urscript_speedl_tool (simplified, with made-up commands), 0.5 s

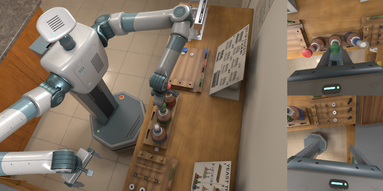R -384 962 122, 0 100 0, -52 0 -85, 128. L -52 1083 482, 0 100 0, -28 0 -96, 41. Base. Camera 1345, -13 89 45, 99 14 0

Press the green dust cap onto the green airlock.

right: speedl(in_tool([0.000, 0.000, 0.000, 0.00, 0.00, 0.00]), a=5)
right: rq_move(0)
left: speedl(in_tool([0.000, 0.002, 0.012, 0.00, 0.00, 0.00]), a=5)
left: rq_move(194)
set_base([0.000, 0.000, 0.000])
